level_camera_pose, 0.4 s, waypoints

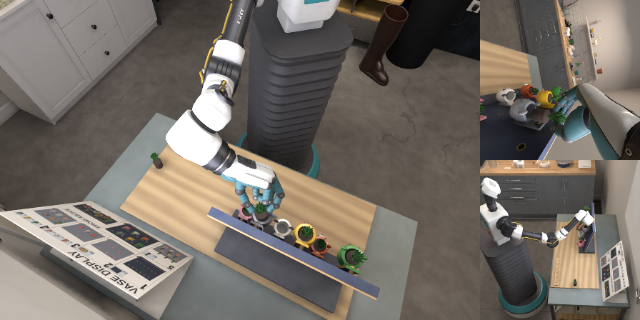R 43 581 222, 18 83 -53, 98 -12 14, 21, tips 14 25 124, 23 59 125, 6 64 125, -10 43 56, -22 42 51. Base. Camera 914, -1 86 50, 100 1 0
R511645305518583447598488514021t500500500i500500500m500500500r500500500l500500500 B500500500

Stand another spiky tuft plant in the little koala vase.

R511648306517587454598488514006t500509498i499497499m500495498l501500501
